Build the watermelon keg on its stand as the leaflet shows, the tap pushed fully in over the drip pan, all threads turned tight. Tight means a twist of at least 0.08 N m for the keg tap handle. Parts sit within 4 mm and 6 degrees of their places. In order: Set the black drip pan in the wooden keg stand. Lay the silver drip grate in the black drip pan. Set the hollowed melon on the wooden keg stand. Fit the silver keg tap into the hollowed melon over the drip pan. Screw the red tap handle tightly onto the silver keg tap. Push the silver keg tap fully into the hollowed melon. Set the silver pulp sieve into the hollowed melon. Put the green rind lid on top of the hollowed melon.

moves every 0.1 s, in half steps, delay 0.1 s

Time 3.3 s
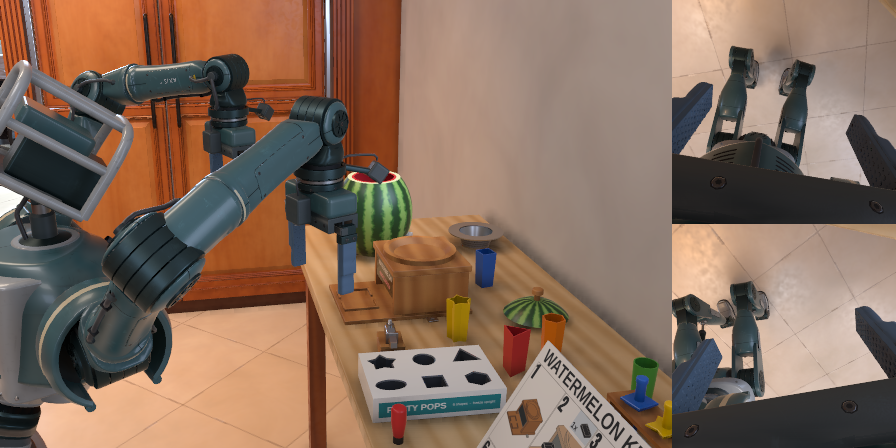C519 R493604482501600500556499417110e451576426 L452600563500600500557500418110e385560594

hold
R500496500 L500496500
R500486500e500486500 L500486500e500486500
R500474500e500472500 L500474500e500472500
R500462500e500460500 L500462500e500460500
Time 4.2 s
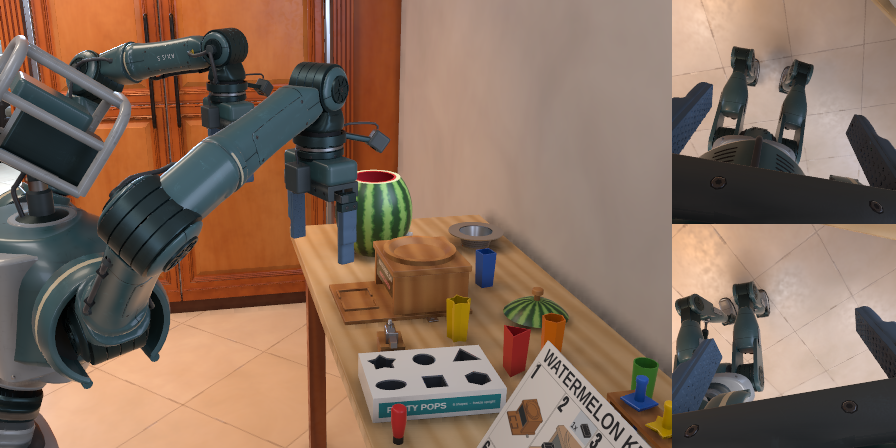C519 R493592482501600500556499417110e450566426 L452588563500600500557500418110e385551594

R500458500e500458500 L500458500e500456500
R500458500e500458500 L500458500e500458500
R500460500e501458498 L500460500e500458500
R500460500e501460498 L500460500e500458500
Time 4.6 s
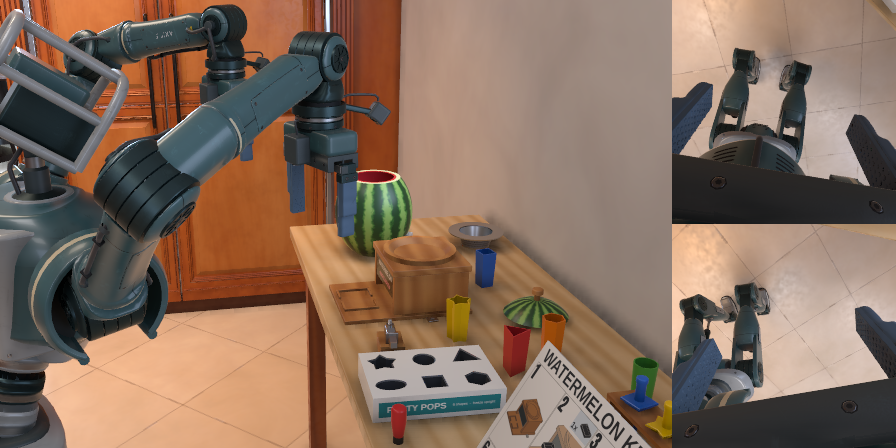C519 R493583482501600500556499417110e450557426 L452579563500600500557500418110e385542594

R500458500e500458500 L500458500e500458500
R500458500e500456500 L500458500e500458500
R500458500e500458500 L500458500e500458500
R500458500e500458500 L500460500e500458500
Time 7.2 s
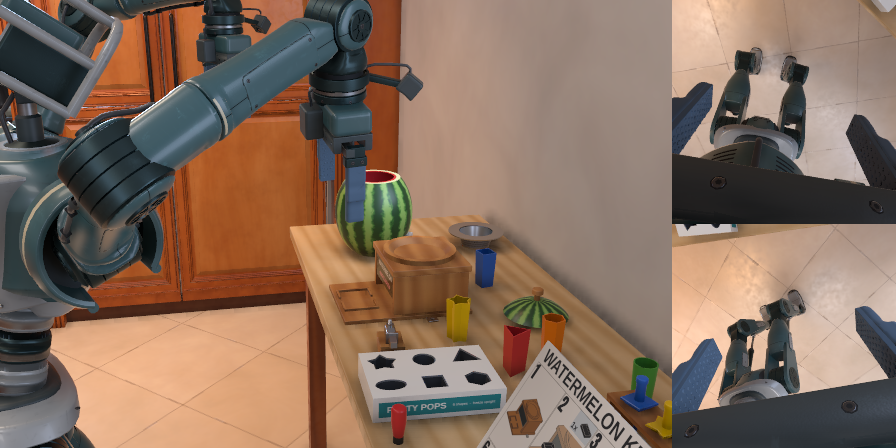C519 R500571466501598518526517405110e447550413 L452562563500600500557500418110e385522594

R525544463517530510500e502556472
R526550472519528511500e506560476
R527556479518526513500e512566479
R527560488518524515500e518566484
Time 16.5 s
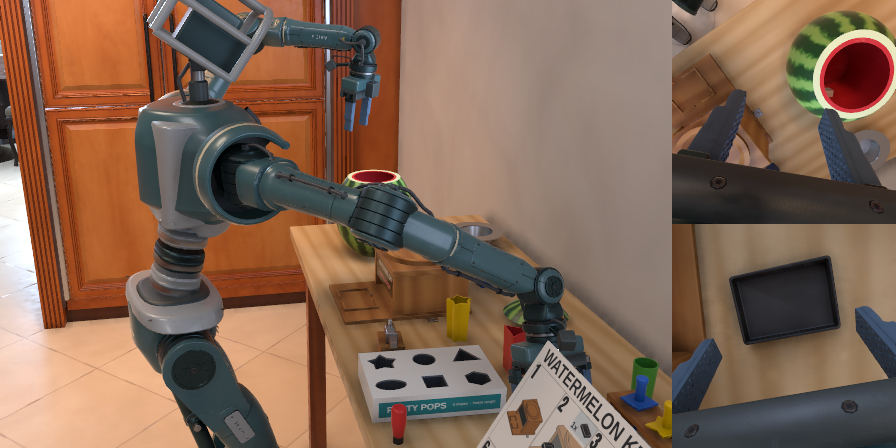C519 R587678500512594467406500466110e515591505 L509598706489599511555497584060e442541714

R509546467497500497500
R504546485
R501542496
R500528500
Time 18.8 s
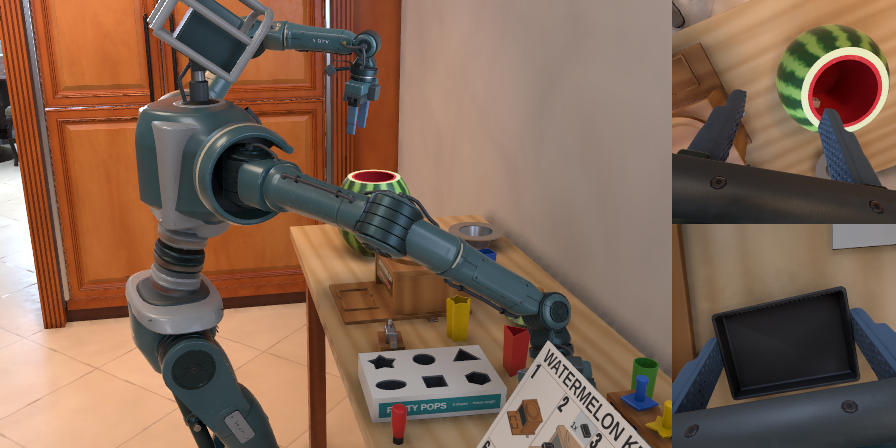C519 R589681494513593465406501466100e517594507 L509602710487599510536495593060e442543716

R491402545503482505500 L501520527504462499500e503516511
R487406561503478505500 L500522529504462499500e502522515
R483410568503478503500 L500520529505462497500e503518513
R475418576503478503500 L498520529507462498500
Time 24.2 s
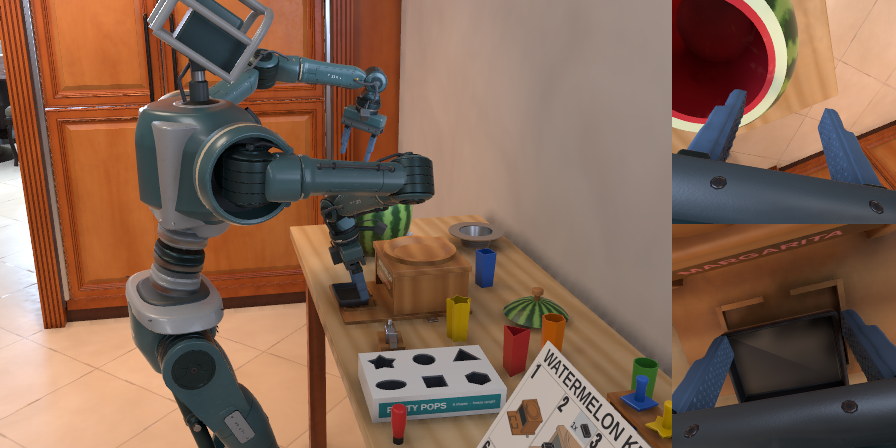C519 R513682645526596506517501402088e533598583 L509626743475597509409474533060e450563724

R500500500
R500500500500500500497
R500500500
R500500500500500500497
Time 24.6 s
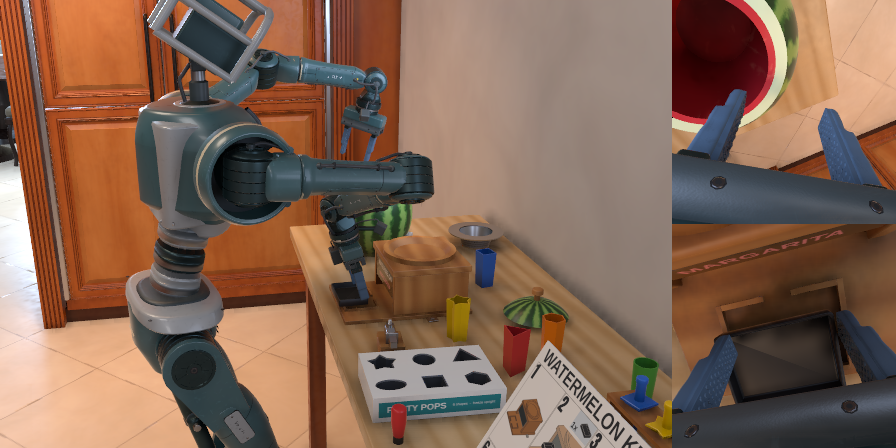C519 R513682645526596505518500402082e533598583 L509627743475596509409474532060e449563725

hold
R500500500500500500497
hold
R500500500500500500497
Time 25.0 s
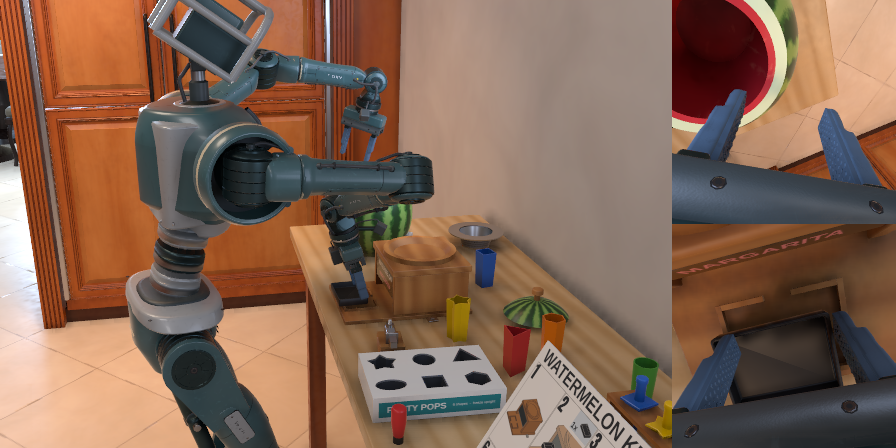C519 R513682645526596505518500402076e533598583 L509626743475597509409474532060e449563725

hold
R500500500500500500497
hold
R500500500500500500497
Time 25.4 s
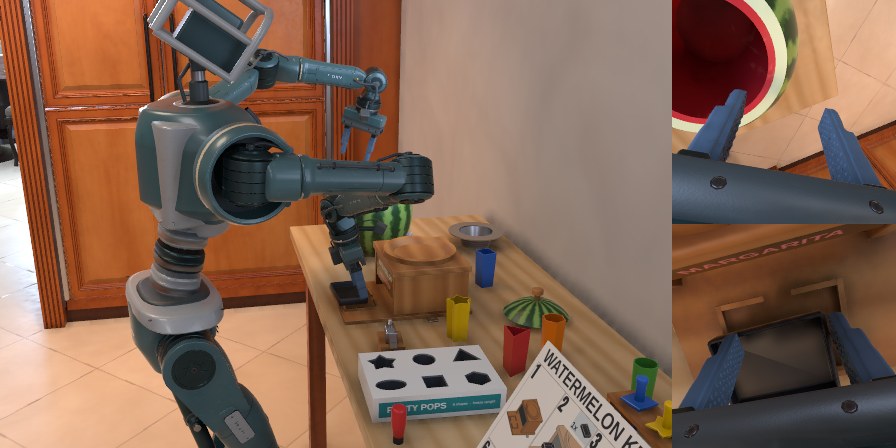C519 R513682645526596505518500402070e533598583 L509626743475597509409474532060e449563725

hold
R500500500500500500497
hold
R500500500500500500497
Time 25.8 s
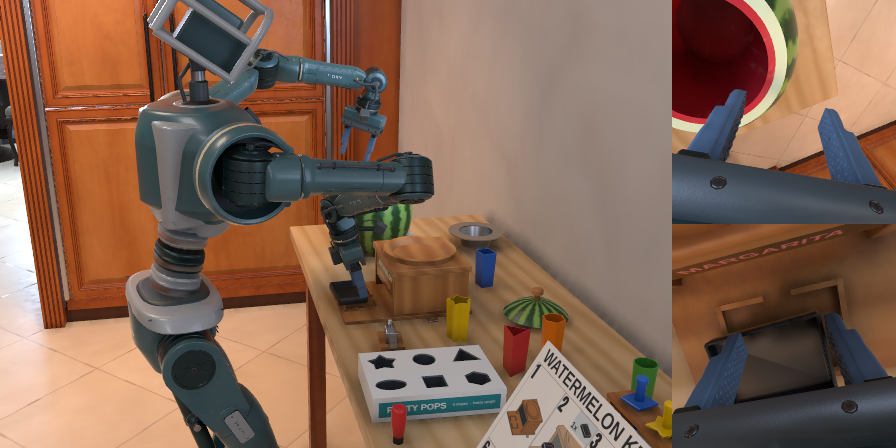C519 R513682645526596505518500402064e533598583 L509626743475597509409474532060e449563725

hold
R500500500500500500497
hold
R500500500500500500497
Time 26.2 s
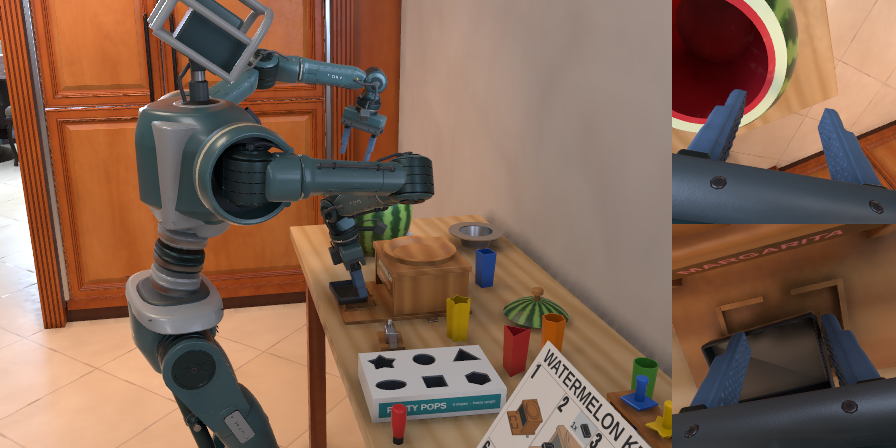C519 R513682645526596505518500402058e533598583 L509626743475597509409474532060e449563725

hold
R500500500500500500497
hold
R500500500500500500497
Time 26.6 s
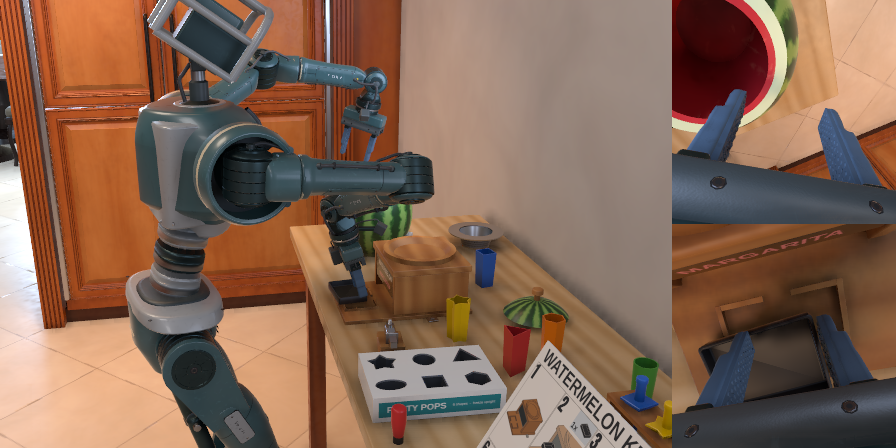C519 R513682645526596505518500402052e533598583 L509626743475597509409474532060e449563725

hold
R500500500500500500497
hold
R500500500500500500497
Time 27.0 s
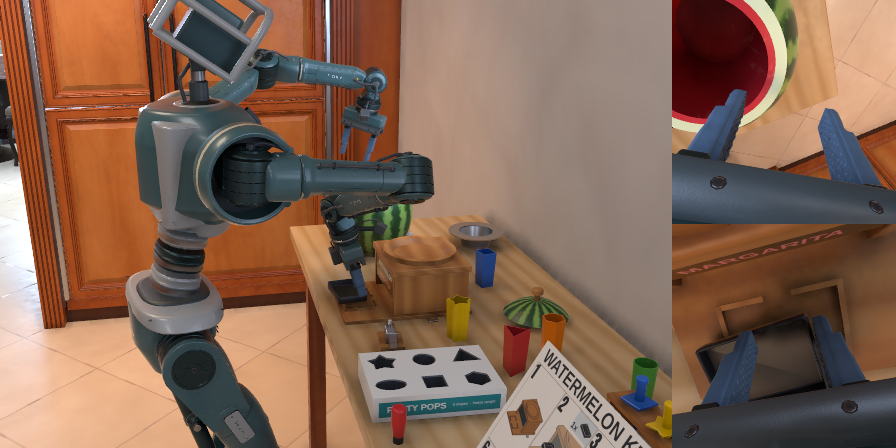C519 R513682645526596505518500402046e533598583 L509626743475597509409474532060e449563725

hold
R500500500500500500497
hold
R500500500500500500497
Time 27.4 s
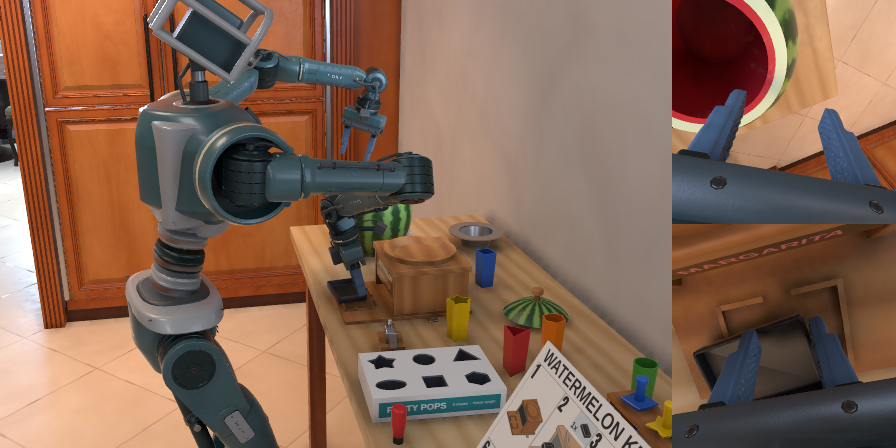C519 R513682645526596505518500402040e533598583 L509626743475597509409474532060e449563725

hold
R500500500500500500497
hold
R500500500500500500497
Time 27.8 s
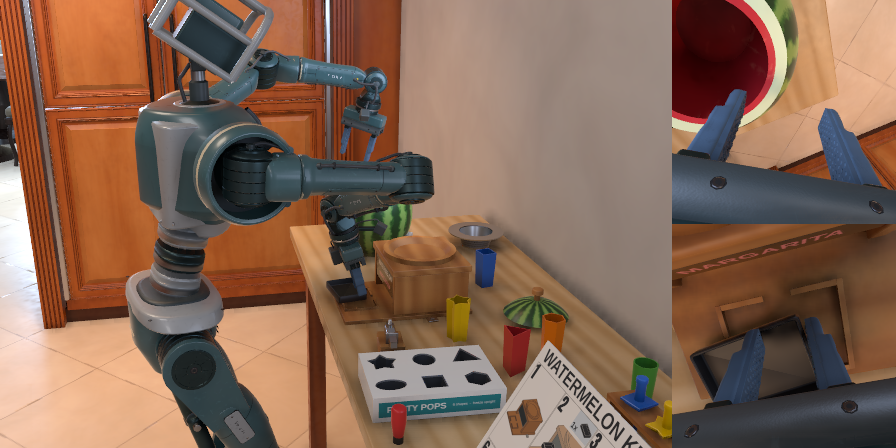C519 R513682645526596505518500402034e533598583 L509626743475597509409474532060e449563725

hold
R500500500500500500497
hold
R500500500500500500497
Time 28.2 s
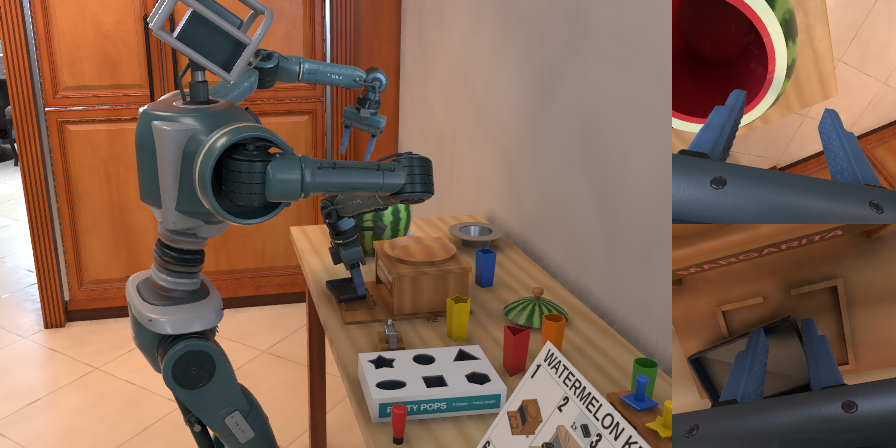C519 R513682645526596505518500402028e533598583 L509626743475597509409474532060e449563725

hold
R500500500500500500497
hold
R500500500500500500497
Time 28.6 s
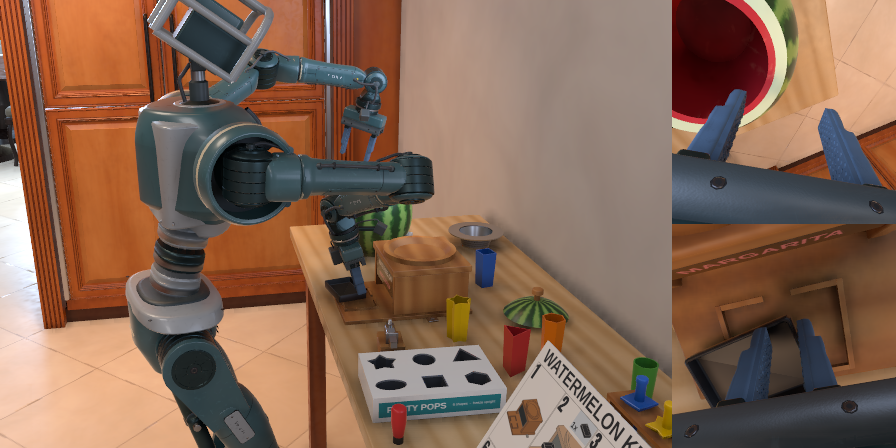C519 R513682645526596505518500402022e533598583 L509626743475597509409474532060e449563725

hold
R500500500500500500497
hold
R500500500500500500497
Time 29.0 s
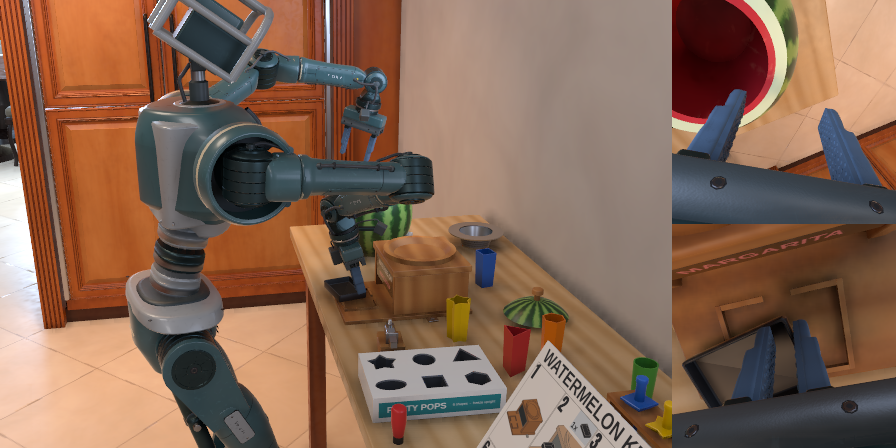C519 R513682645526596505518500402016e533598583 L509626743475597509409474532060e449563725

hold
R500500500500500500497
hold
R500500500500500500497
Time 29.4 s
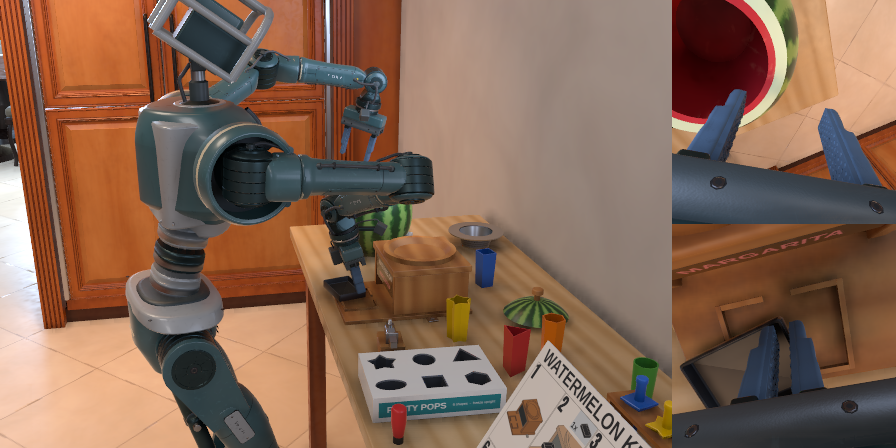C519 R513682645526596505518500402010e533598583 L509626743475597509409474532060e449563725

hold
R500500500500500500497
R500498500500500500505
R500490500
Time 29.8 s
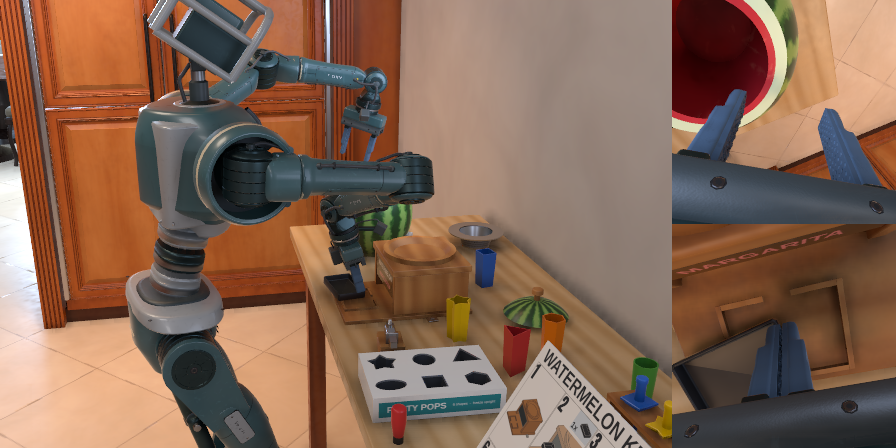C519 R513682645526596505518500402000e533598583 L509626743475597509409474532060e449563725

R500482500500500500524
R498478501
R493478504500498500526
R485482508500494500500
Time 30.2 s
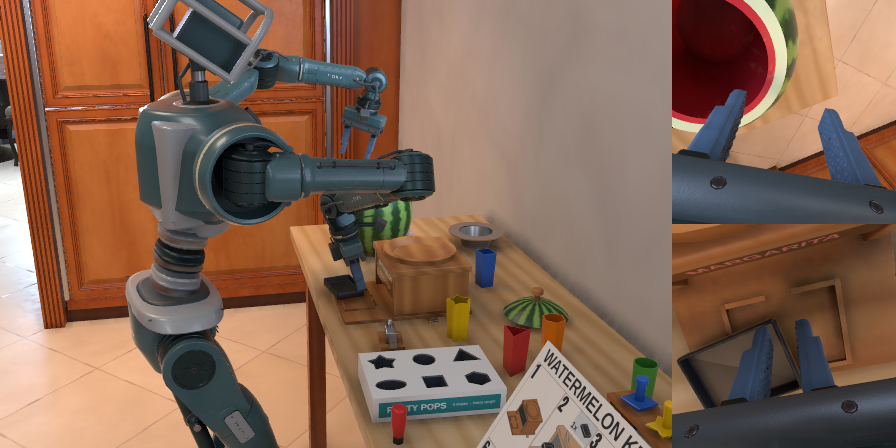C519 R513679645526596505518501402024e533596583 L509626743475597509409474532060e449563725

R482488514499488502526
R479490515499486502500
R481490515499486502525
R479490515500486500500
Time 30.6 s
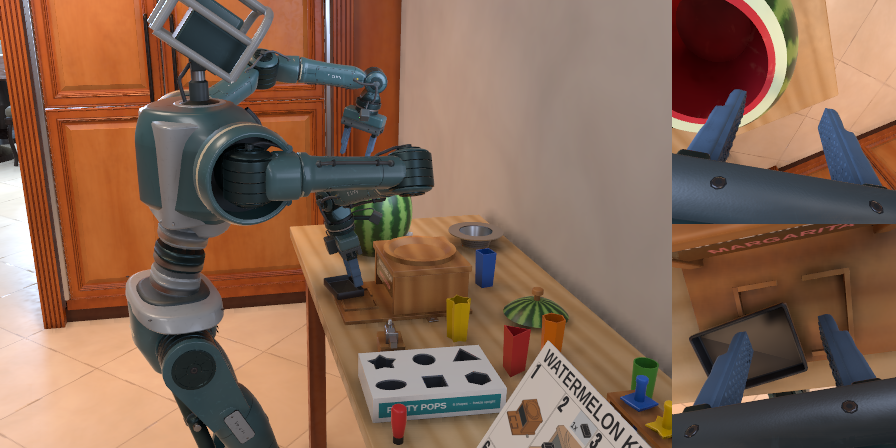C519 R509676647525597507524501403059e533594585 L509626743475597509409474532060e449563725

R479490515500486500525
R479492515498486501500
R479492515498486501526
R481490515499486502500
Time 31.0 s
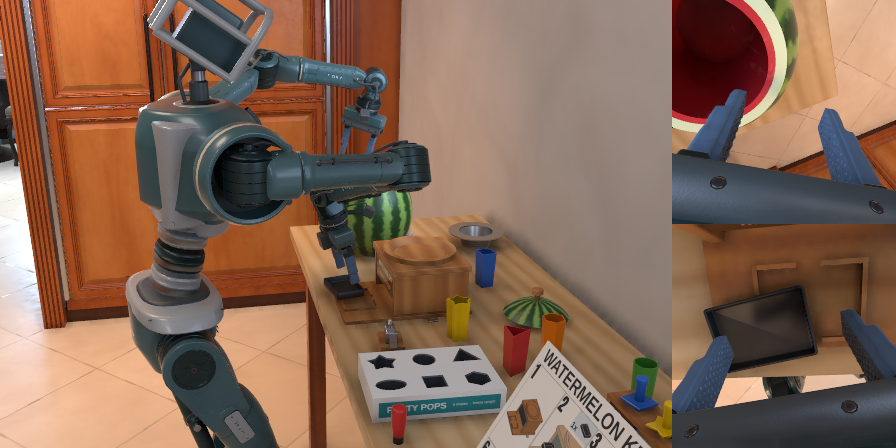C519 R505674650524597509534500406092e531593588 L509626743475596509409474532060e449563725

R482490514499486502500
hold
R498500501500498500500
hold
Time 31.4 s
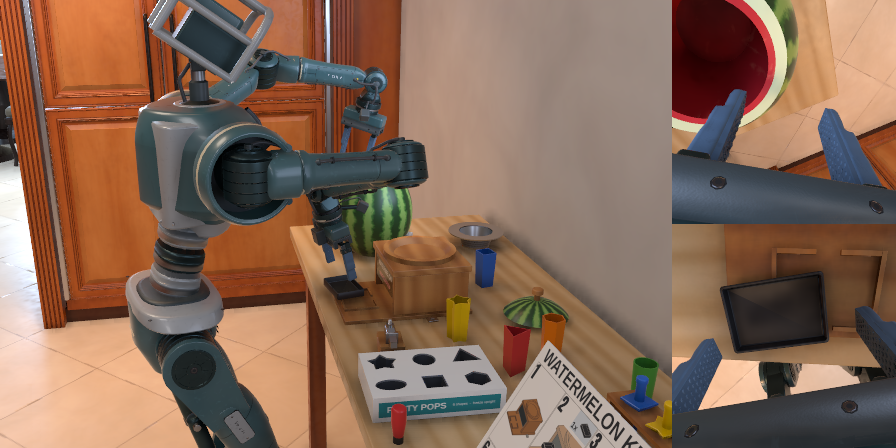C519 R502672653522597510542500409110e530592591 L509626743475597509409474532060e449563725

R500500500
hold
hold
hold
R507518510500506500500
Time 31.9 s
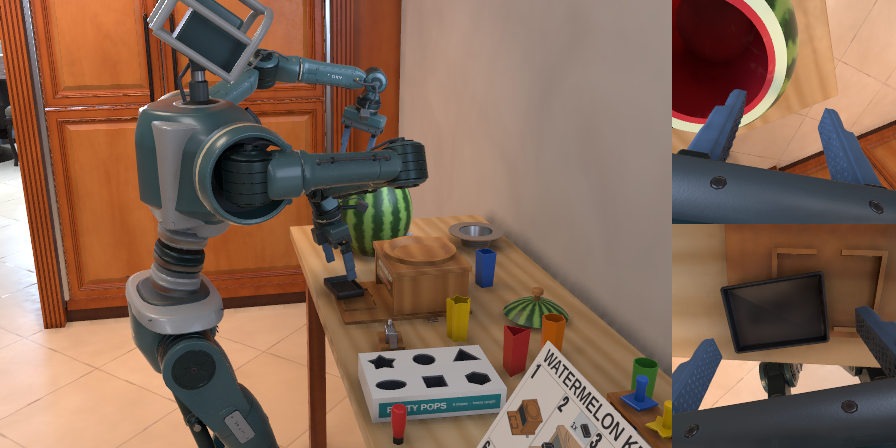C519 R502672653522597510542500409110e530593591 L509626743475597509409474532060e449563725

R513536520500512500500
R512544518500510500500
R507540512500506500500
R503536505
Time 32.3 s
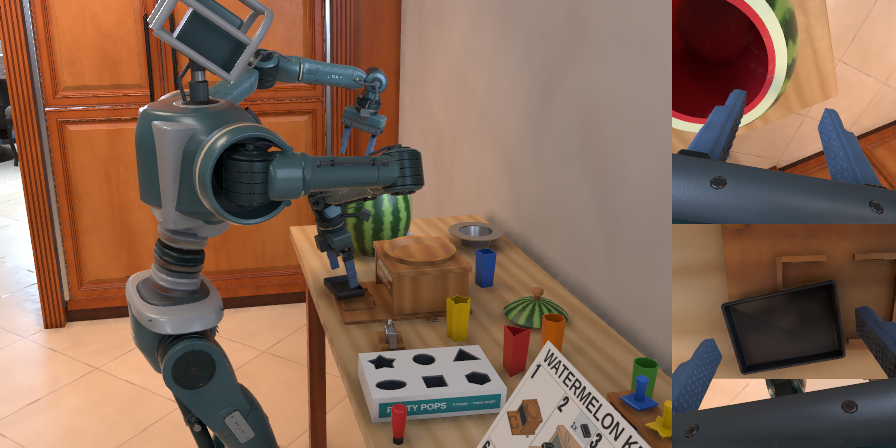C519 R504679656523597508536500407110e529596593 L509627743475597509409474532060e449563725

R500532500
R500520500
R500508500
hold
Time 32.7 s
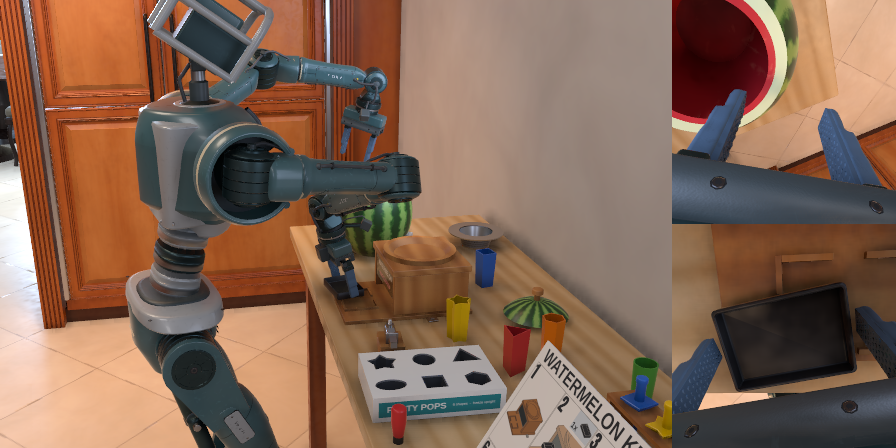C519 R504685656523597508536500407110e528600594 L509626743475597509409474532060e449563725

R500500500500500500496
R500500500
R500500500500500500496
hold
